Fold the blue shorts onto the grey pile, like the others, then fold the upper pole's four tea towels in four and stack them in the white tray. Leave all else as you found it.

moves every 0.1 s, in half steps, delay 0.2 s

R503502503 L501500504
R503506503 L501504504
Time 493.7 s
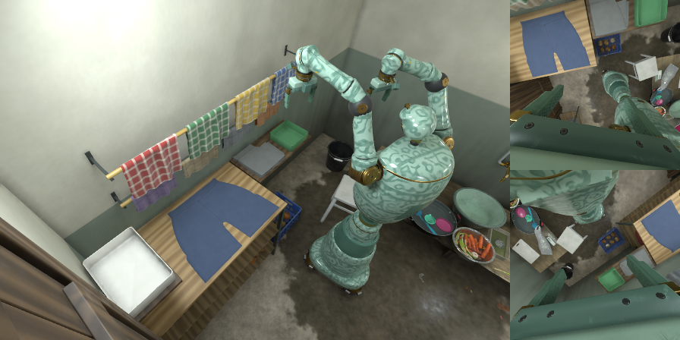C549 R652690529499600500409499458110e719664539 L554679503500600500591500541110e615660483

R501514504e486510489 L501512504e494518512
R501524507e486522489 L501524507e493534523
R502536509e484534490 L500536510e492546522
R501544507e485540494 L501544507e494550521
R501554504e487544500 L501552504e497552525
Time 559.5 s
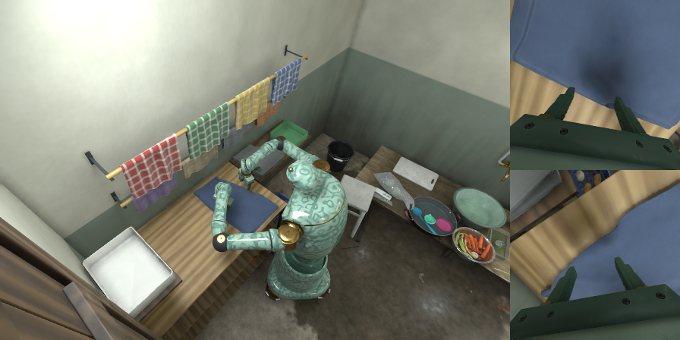C549 R496850517493600505561508421071e551798564 L464849474495599512585511449072e473800395

R509542492494480492500 L495542497485520497500
R505544496495484494500 L496544498490516498500
R504538499497490497500 L496538498493510498500
R504526499499494498500 L500528497496506498500
R503514500499496498500 L502512499
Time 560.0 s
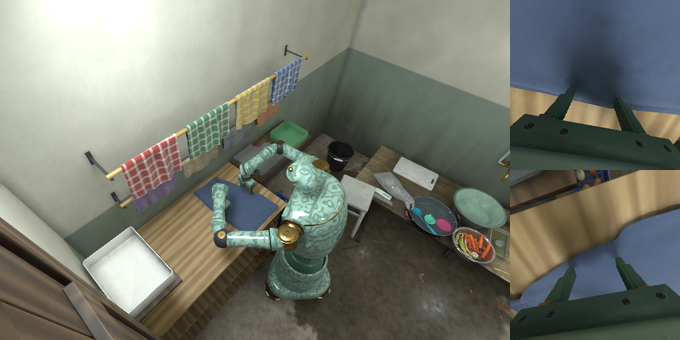C549 R498862515500600501574501433072e552807563 L462861473500600500575500434072e474805402

L502502499500502500500
L500500500
hold
hold
R502502499 L502500499
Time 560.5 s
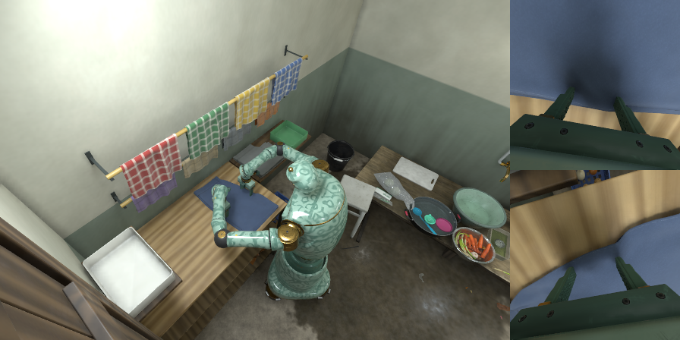C549 R499863515500600500575500434072e552809563 L462862473500600500574500433072e474806402

R502504499 L502504499
R502506499 L502506499
R500506500 L500506500
R500506500 L500506500
R502506499500500500497 L502506499
R502506499 L502504499
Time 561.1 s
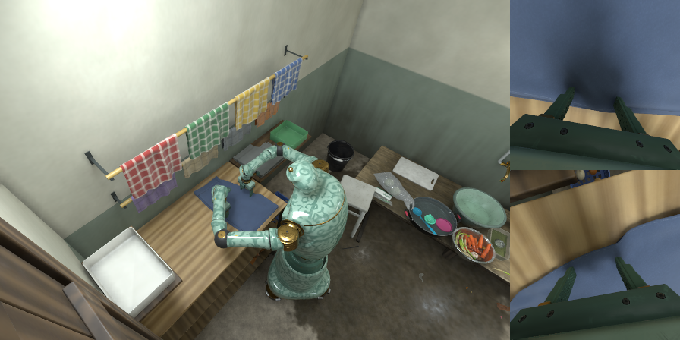C549 R499865515500600500575500434072e552810563 L462864473500600500574500433072e474807402

R502504499 L500506500
R500504500 L500506500
R500506500
hold
R500504500500500500503
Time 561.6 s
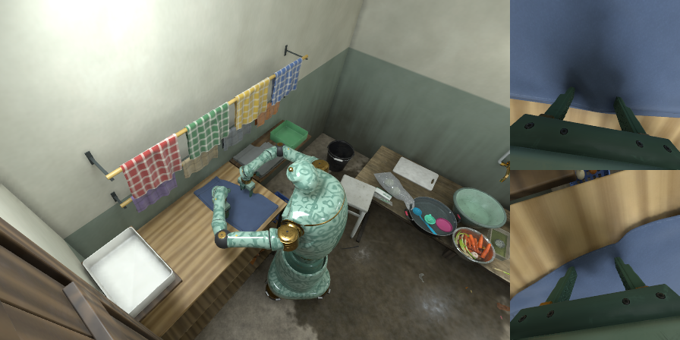C549 R499866515500600500575500434070e552811563 L462865473500600500574500433072e474808402

hold
hold
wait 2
R501504502500500500490 L502504499500500500490
R501506502500500500490 L502504499500500500490
L502506499
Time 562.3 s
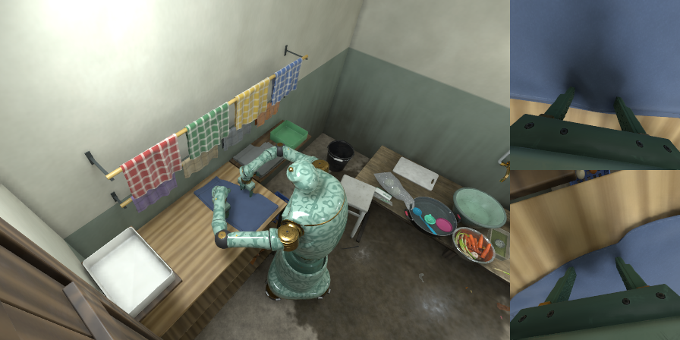C549 R499866515500600500575500434067e552811563 L462865473500600500574500433070e474808402

hold
R502506499500500500492 L500506500499500498492
hold
L502506499499500498503
hold
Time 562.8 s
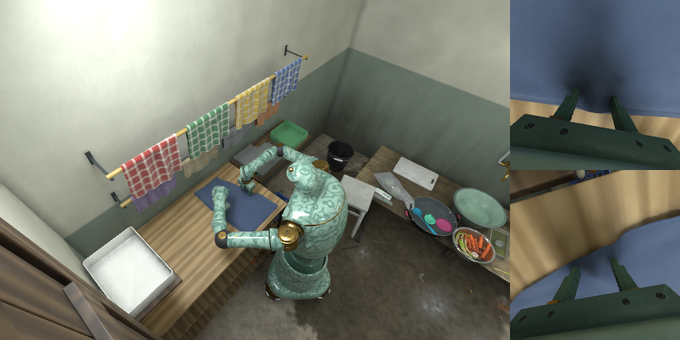C549 R499866515500600500575500434055e552811563 L462865473500600500574500433055e474808402

R501506502500500500492 L502506499500500500493
L502506499500500500490
L502506499499500498490
hold
R500508500502500499492 L502506499499500498492
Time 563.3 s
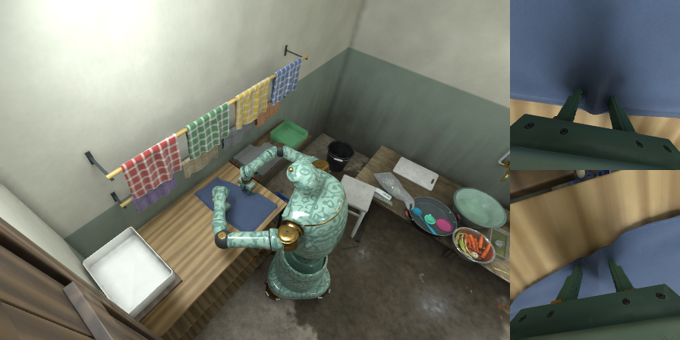C549 R499866515499600500575500434048e553811563 L462865473500600501574501433048e474808402

hold
R501506502
L500508500
R501506502500500500492 L500508500499500498492
L502506499
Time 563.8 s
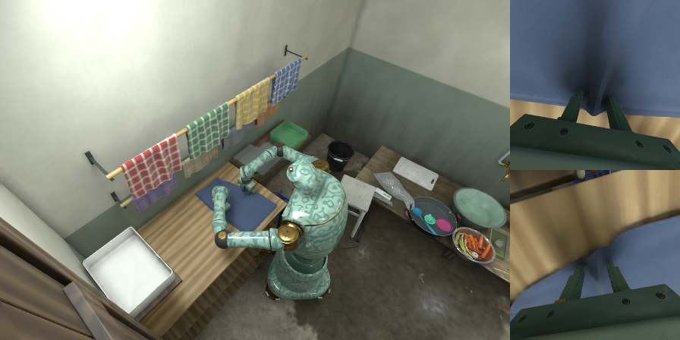C549 R499866515500600500575500434040e552811563 L462865473500600500574500433041e474808402

hold
hold
R500508500500500500493 L502508499500500500492
hold
R501506502 L500506497
hold
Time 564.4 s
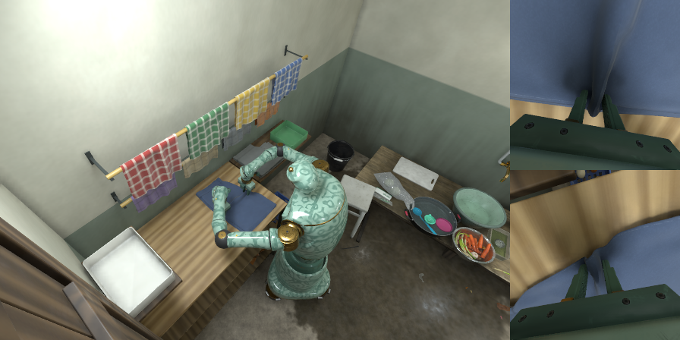C549 R499866515499600500575501434027e553811563 L462865473500600501574501433027e474808402

R500508500500500497490 L502508499499500498490
R500506500500500497490 L502508499497498500490
R503506500502500499503 L500506497499500498503
R503508500500500500500 L502506499499500498500
R503508500500500500493 L503508497499500498493
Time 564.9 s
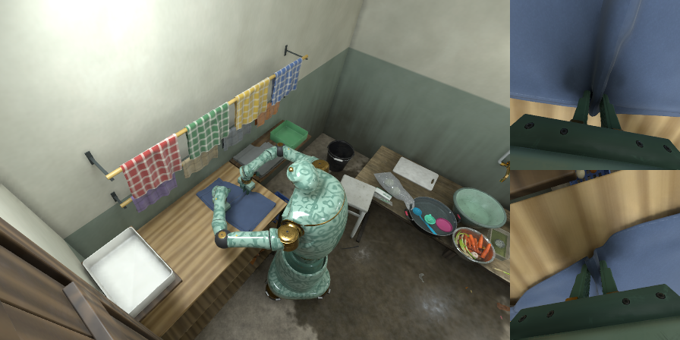C549 R499866515500600500575500434018e552811563 L462865473500600500575500433019e474808402

R501506502500500500490 L502508499500500500490
L502506499500500500490
hold
R502508499500500497493 L500508497499500498493
R502508499500500497493
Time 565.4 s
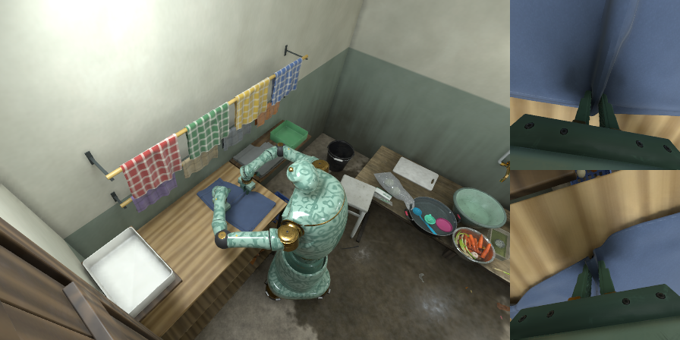C549 R499866515499600500575501434013e553811563 L462865473500600501575501433015e474808402

hold
R501506502
R501506502500500500495 L500506500500500500494
hold
L499508498498500501495
L499508498497500500495
R500508500 L499508498499500498495
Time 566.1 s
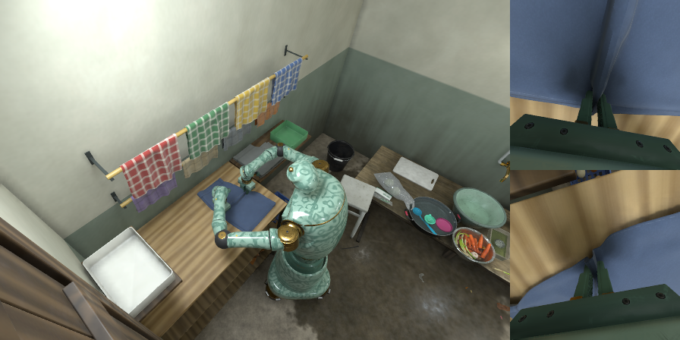C549 R499866515499600500575501434010e553811563 L462865473500600501575501434010e474808402

R500508500500500497500 L499506498
hold
hold
hold
hold
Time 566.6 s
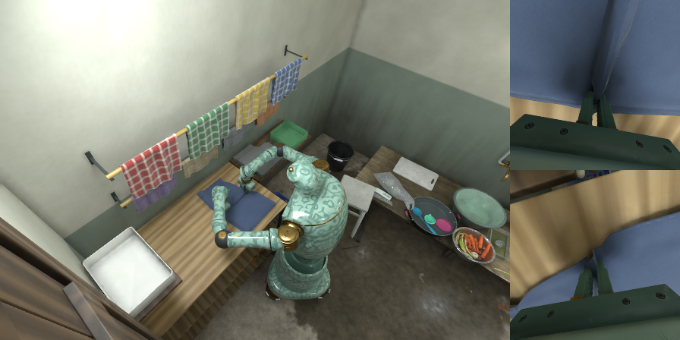C549 R499866515500600500575500434010e552811563 L462865473500600500575500434009e474808402

hold
R503506500 L499504498
R503494500e502478499 L499492498e504490499
R501476502500500500500e505448496 L500474500500500503500e510470500
R502456499501500502500e506430492 L502456499e514454501
R503444497e508428491 L504446499e514450501
R500448500e508436491 L502450499e514454501
R501458502e508446491 L500456500e514460501
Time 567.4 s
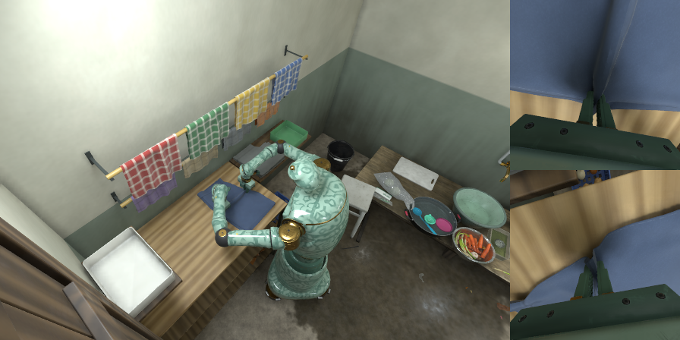C549 R499859515499600500575501434009e553798562 L462858473499600500575501434008e476799402

R501464502e507454489 L500464500e515466503
R500472500e507460487 L502472499e517470505
R502486499499500498500e504474489 Le514482504
R502498499
hold
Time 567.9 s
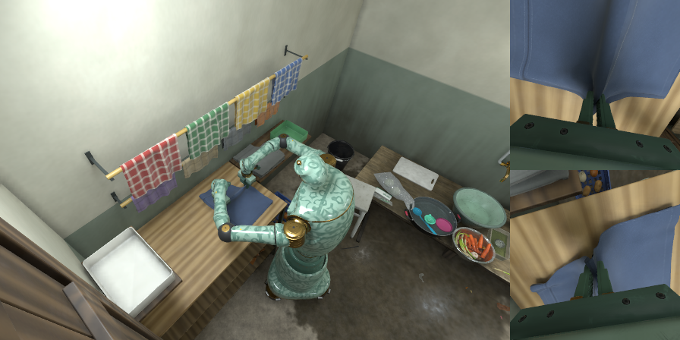C549 R499849515500600500575500434009e555786559 L462848473499600500575500434008e480791403

L498498501
L500496500500500500500
hold
R500490500503500503500 L500490500501500502500
R498476501504500505500 L500476500504500505500
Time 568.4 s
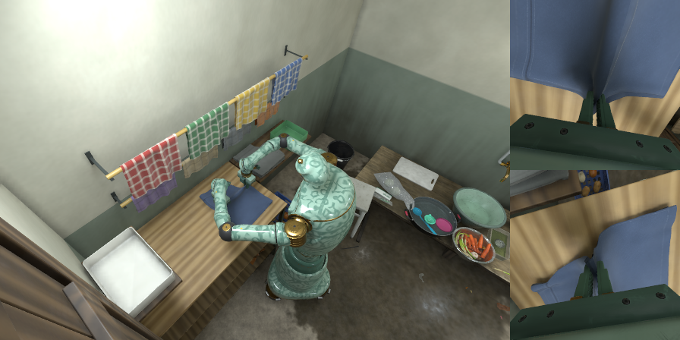C549 R499849515500600500575500434009e555786559 L462848473500600500575500434008e480791403

R500458503506500508500 L498458501508500506500
R501444502510500510500 L498444501509500508500
R501436502512500511500 L498438501509500511500
R500436503510500510500 L497436503509500511500
R498436504510500510500 L498436504510502510500
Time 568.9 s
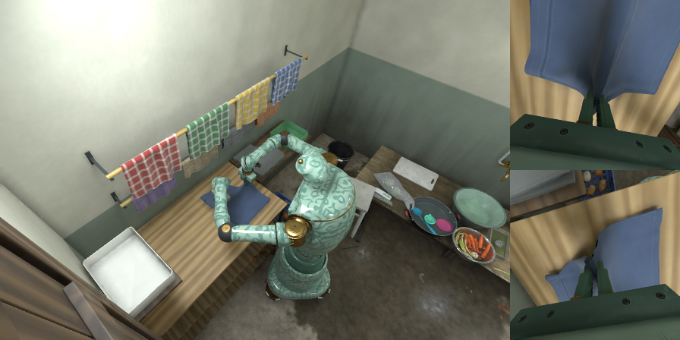C549 R498838516492599507574510434009e556778560 L461837473493600506575510434008e479786399

R498436504510502512500 L498438504510502510500
R501436504513502516500 L499438506511500514500
R502436509518500519500 L499436508516500520500
R502436512519500520500 L500436510521500522500
R504436515521500522500 L503436513521500522500
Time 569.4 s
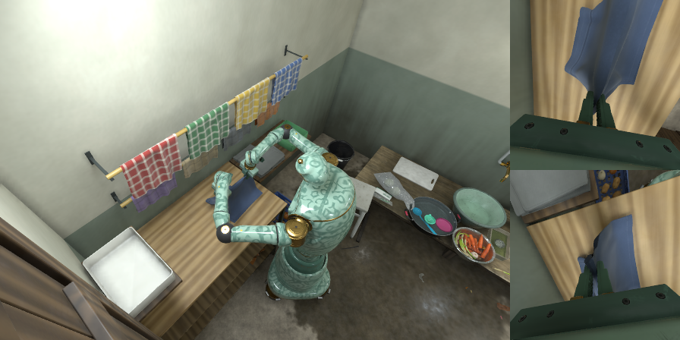C549 R498823517481597516572525435009e557765560 L461822475482597516572524435008e479779395

R507436518522500524500 L507436518521500522500
R509436521523500522500 L508434519522500524500
R510444518521500519500 L508444516519500520500
R507458512514500514500 L507458512513500516500
R505476509508500509500 L504476507508500509500
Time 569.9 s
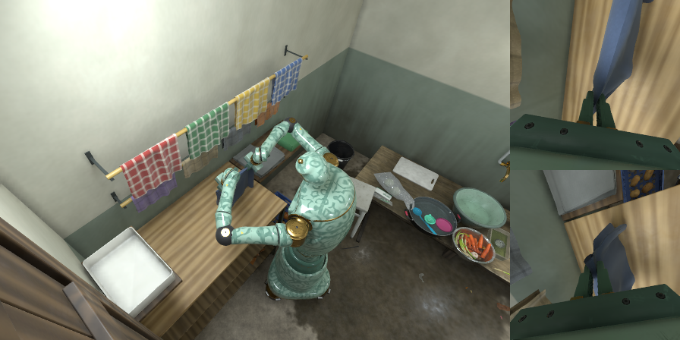C549 R499806521462586534564551443009e562753561 L462805479463586534564551442007e479774390

L501490504
hold
R502498499
L502498499
hold
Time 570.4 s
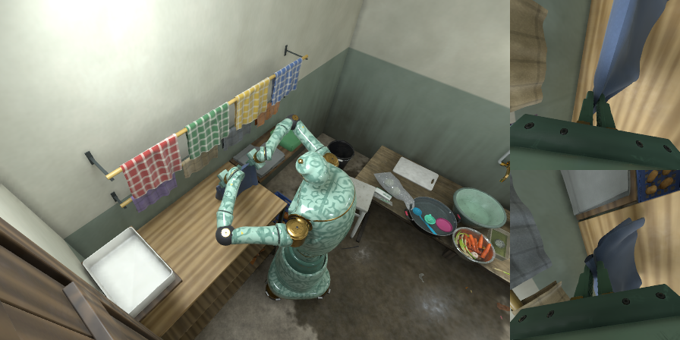C549 R500801523457582538561558446009e563751561 L463801481458582538561557445007e479774390

hold
hold
hold
hold
B499495495
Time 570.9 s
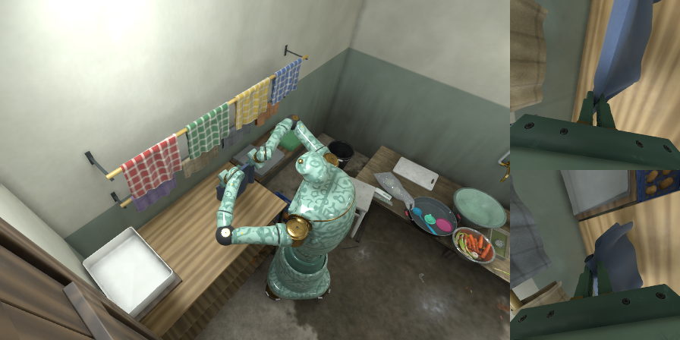C549 R500801523457582538561558446009e563751561 L463801481458582538561557445007e479774390

B496485485
B493474474
B491465464
B489458457
B488454453
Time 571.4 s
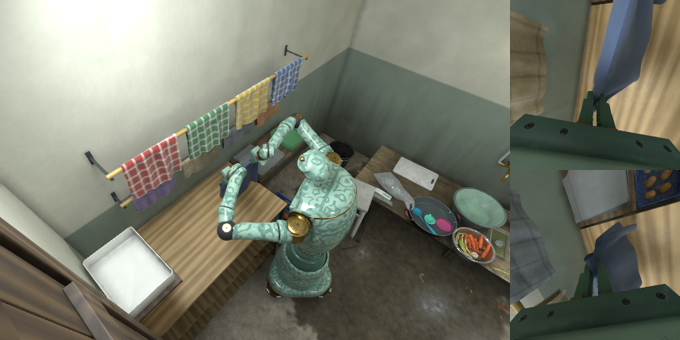C549 R510801534459582541558558442009e579751571 L470801494461582541558557442007e483774407

B488454453
B488457456
B490464463
B493473472
B496485485
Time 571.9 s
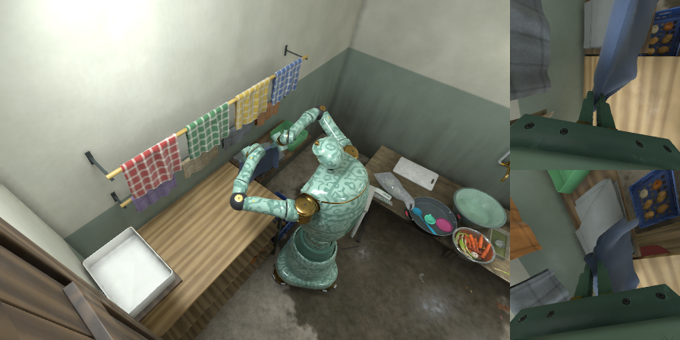C549 R544801566466582547547557433009e617751590 L498801534468583546547556433007e495774444

R496498495502502499500
hold
hold
hold
hold
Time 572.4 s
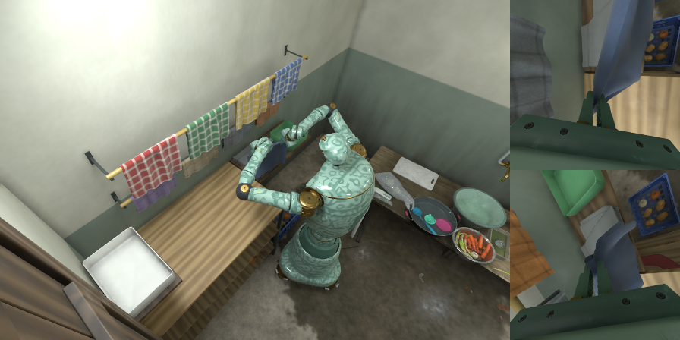C549 R552801572469582549545558431009e623750593 L505801541469582548545557431007e498774450

hold
hold
hold
hold
hold
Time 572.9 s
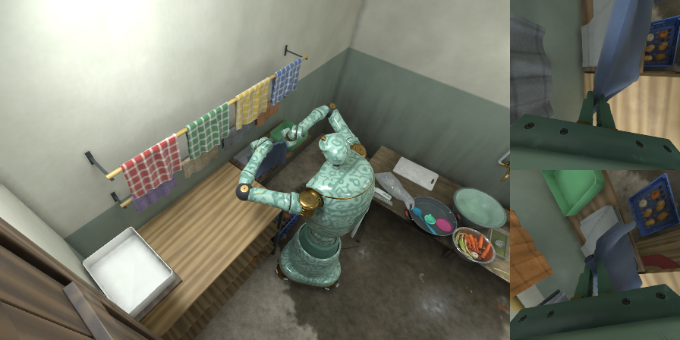C549 R552801572469582548545558431009e623750593 L505801541469582548545557431007e498774450

hold
hold
hold
hold
hold
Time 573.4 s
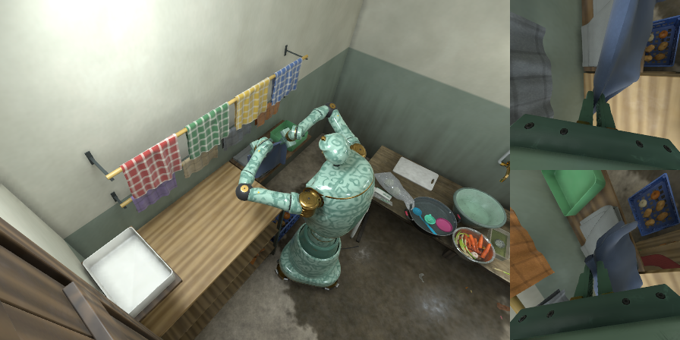C549 R552801572469582548545558431009e623750593 L505801541469582548545557431007e498774450

hold
hold
hold
hold
hold
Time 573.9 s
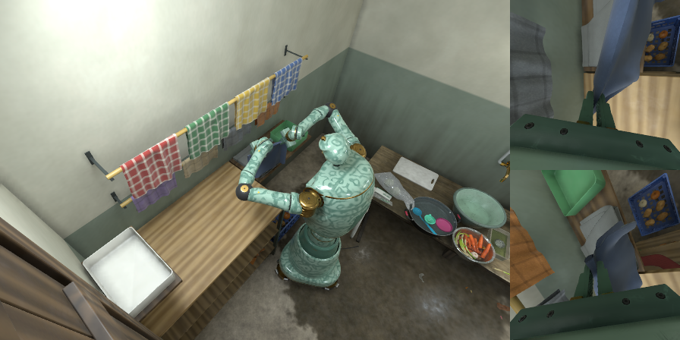C549 R552801572469582548545558431009e623750593 L505801541469582548545557431007e498774450

hold
R500498513505498503500 L506498508504496505500
R500496528509494508500 L511496517509494508500
R498496545512490511500 L516496526513492513500
R497496554516488513500 L515496531517488515500
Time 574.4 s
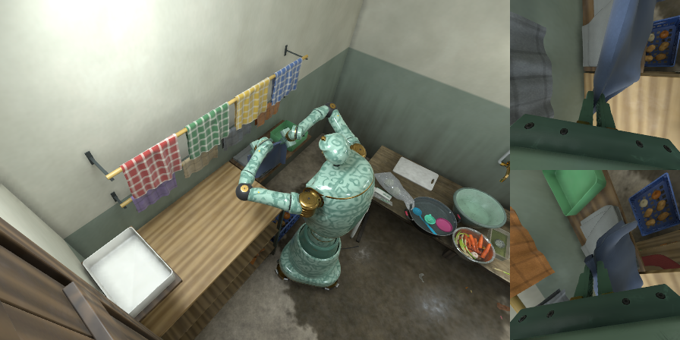C549 R552801574467580550545560434009e625752594 L506801542467581549545559433007e498774452

R493496555518488516500 L515496534518488516500
R490494554518488516500 L512494534518488516500
R490494554518486516500 L508494535518486516500
R490494552518486516500 L505496535518486516500
R488496549518486516500 L502496534518488516500
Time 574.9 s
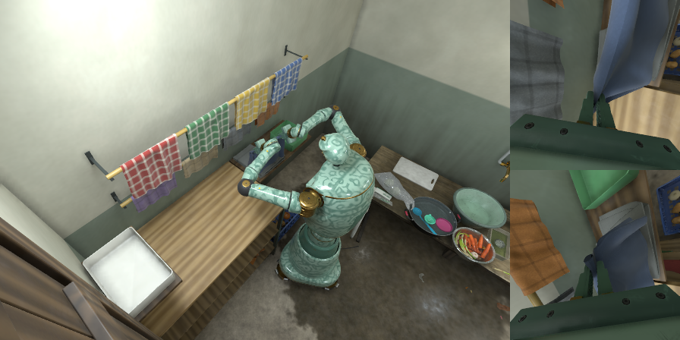C549 R550800589452567556543574448009e636762600 L509800551452567556543574448007e501775461

R485496545517486517500 L500496531518488516500
R481496544517488517500 L497496528518488516500
R481496544520488518500 L496496529520490518500
R480496542521492522500 L490498532521492519500
R480498542520498525500 L488500533521496522500
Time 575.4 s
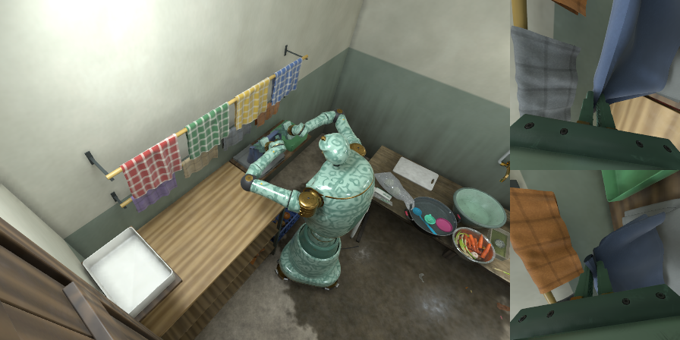C549 R546800602437550559537587466009e645772603 L509799560436550559536587466007e504779470

R478502539520500525500 L483502537522500524500
R476506540520500525500 L478504539523502525500
R476508537520500525500 L473506540523500525500
R477508535522500524500 L475510539522500524500
R480506526518500519500 L478508530515502519500
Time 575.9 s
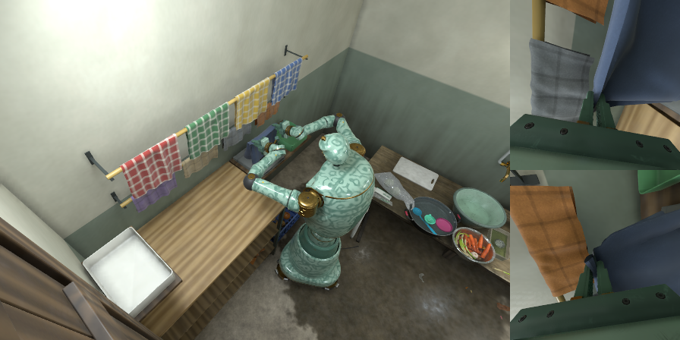C549 R540801613428524565518597484009e646781604 L504800571427523564518597485007e507785474

R487504516511498514500 L482504520511502514500
R494500505506498508500 L491500508
R498500501503500503500 L498500501503500503500e501496502
L502498499
R502498499
